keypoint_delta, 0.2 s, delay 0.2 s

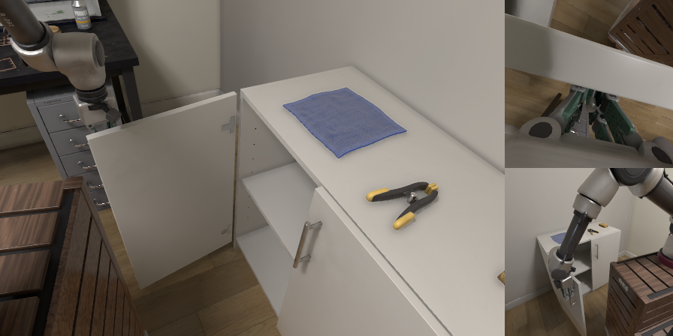R -335 587 669, 0 100 -2, -83 -1 -55, 11. Camera 1303, 4 69 72, 100 -6 0

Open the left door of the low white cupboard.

R483501541523499510477499495
